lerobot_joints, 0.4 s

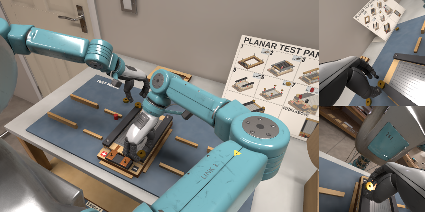R joints 99 26 -98 93 127 -84 -95, 393 -80 68, 0 0 -100, -92 38 0, 20, tips 15 30 123, 23 65 125, 6 65 125. L joints 109 26 -104 96 67 -56 58, 574 46 105, 0 0 -100, -92 40 0, 34, tips 15 -22 125, 24 -71 125, 7 -71 125. Torso joints 267. Base. Camera 64 -313 614, 66 35 -67, 47 -88 0
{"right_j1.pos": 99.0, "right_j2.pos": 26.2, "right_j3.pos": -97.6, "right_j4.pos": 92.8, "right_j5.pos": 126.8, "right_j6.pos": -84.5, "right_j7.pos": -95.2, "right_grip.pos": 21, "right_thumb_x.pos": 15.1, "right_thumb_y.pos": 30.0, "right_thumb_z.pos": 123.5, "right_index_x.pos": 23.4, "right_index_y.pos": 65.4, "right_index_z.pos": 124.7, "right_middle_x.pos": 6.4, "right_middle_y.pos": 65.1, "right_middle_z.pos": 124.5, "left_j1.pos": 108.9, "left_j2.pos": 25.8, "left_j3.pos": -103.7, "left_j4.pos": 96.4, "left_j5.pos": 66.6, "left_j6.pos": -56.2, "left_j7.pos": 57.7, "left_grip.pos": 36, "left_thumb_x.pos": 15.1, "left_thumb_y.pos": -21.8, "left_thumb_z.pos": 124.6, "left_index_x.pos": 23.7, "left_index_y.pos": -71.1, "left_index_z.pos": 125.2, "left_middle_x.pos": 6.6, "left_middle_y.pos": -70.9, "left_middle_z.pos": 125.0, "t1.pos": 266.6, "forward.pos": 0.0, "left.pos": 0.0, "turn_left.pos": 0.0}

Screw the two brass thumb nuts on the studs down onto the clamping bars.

{"right_j1.pos": 100.5, "right_j2.pos": 35.8, "right_j3.pos": -100.1, "right_j4.pos": 103.1, "right_j5.pos": 124.6, "right_j6.pos": -65.7, "right_j7.pos": -71.9, "right_grip.pos": 4, "right_thumb_x.pos": 16.0, "right_thumb_y.pos": 37.1, "right_thumb_z.pos": 122.3, "right_index_x.pos": 23.4, "right_index_y.pos": 62.8, "right_index_z.pos": 123.9, "right_middle_x.pos": 6.5, "right_middle_y.pos": 61.8, "right_middle_z.pos": 123.4, "left_j1.pos": 108.6, "left_j2.pos": 25.8, "left_j3.pos": -103.8, "left_j4.pos": 96.3, "left_j5.pos": 66.4, "left_j6.pos": -56.0, "left_j7.pos": 57.7, "left_grip.pos": 35, "left_thumb_x.pos": 15.7, "left_thumb_y.pos": -21.7, "left_thumb_z.pos": 124.5, "left_index_x.pos": 23.9, "left_index_y.pos": -70.5, "left_index_z.pos": 125.1, "left_middle_x.pos": 6.6, "left_middle_y.pos": -71.0, "left_middle_z.pos": 125.0, "t1.pos": 268.3, "forward.pos": 0.0, "left.pos": 0.0, "turn_left.pos": 0.0}
